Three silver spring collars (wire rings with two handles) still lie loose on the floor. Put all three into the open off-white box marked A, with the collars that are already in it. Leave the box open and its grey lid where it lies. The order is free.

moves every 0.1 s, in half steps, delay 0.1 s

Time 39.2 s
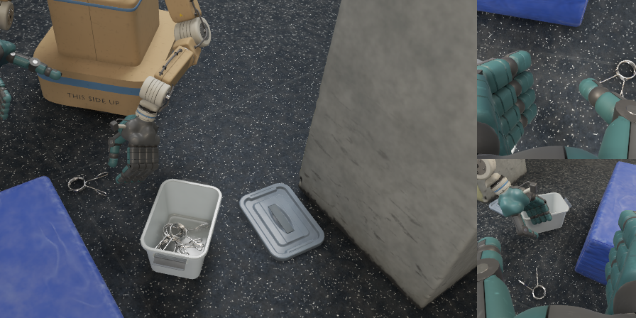C547 R369752540577541451448495415156t500404681i543593684m514593684r486593684l457593684e309761647 L430811523463583458431505572064t500547681i543456684m514456684r486456684l457456684e478757630

L425520550490534493500
L429524549490534493500
L432532546489534495500
L433544544487534496500
L435556546489532498500
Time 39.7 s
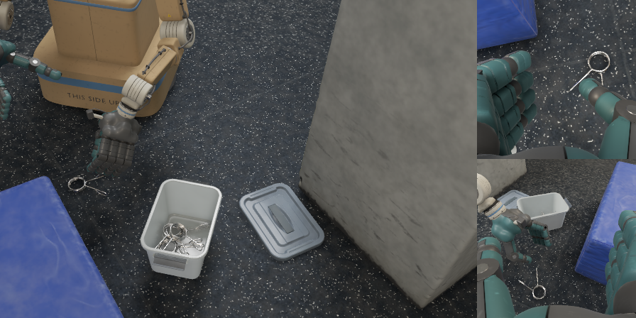C547 R368752540577541451448495415156t500404681i543593684m514593684r486593684l457593684e309761647 L411819536455581463458517589064t500547681i543456684m514456684r486456684l457456684e464764640

L438562546489530498500
L440560543487528496500
L447554541489524498500
L454544537491520497500
L468530528494516497500
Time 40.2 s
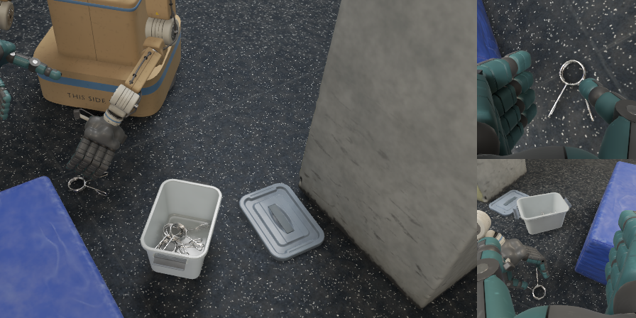C547 R368752540577541451448495415156t500404681i543593684m514593684r486593684l457593684e309761647 L394835548448579467484529594064t500547681i543456684m514456684r486456684l457456684e450767648

L479516516496510499500
L490504507497504500500
L497498503
hold
hold
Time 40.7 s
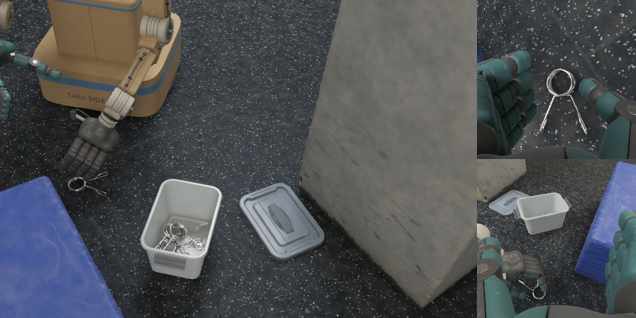C547 R368752540577541451448495415156t500404681i543593684m514593684r486593684l457593684e309761647 L388840552446578468492533594064t500547681i543456684m514456684r486456684l457456684e446767650

hold
hold
L500498500
L501500499
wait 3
L493506496
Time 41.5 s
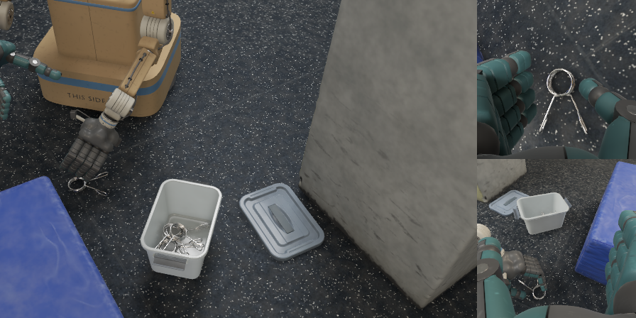C547 R368752540577541451448495415156t500404681i543593684m514593684r486593684l457593684e309761647 L389841552446578468492533594064t500547681i543456684m514456684r486456684l457456684e447767649

L486518489500498500500
L476530485
L473538485500498500500
L477538487
L486534492
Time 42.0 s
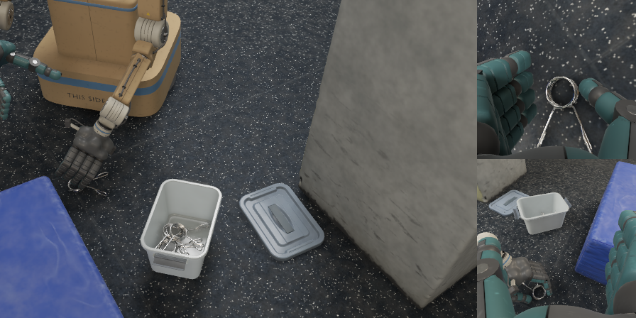C547 R368752540577541451448495415156t500404681i543593684m514593684r486593684l457593684e309761647 L383850548446578468491532594064t500547681i543456684m514456684r486456684l457456684e442766642

L494528497
L499524501t500497500i500503500m500503500r500503500l500503500
L500516500i500501500m500501500r500501500l500501500
L501512501499498499500t500492498i500503499m500503499r500503499l500503499
Lt500486497i500506499m500506499r500506499l500506499
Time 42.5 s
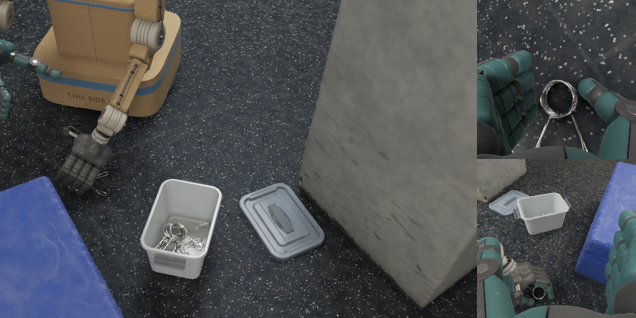C547 R368752540577541451448495415156t500404681i543593684m514593684r486593684l457593684e309761647 L381856547446578468491532594062t500545680i543458684m514458684r486458684l457458684e440765638

Lt500485497i500506499m500506499r500506499l500506499
Lt500488499i500505500m500505500r500505500l500505500
L503502497t500506503i500498501m500498501r500498501l500498501
Lt500511503
Lt500513503
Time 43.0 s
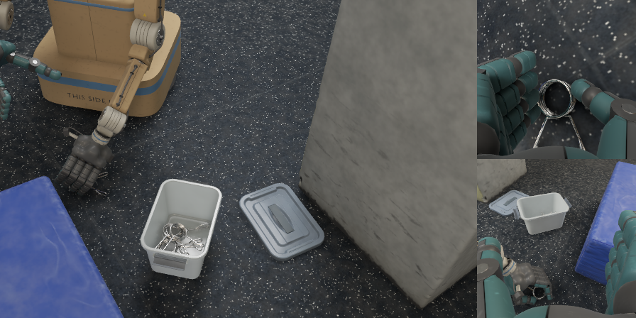C547 R368752540577541451448495415156t500404681i543593684m514593684r486593684l457593684e309761647 L382857547447578468490532594047t500536679i543462683m514462683r486462683l457462683e440765637

Lt500512502
Lt500512502
Lt500512502
L499508507t500507502i500502500m500502500r500502500l500502500
L500510508t500496501i500507500m500507500r500507500l500507500
Lt500491501i500512500m500512500r500512500l500512500
Lt500499501i500501500m500501500r500501500l500501500
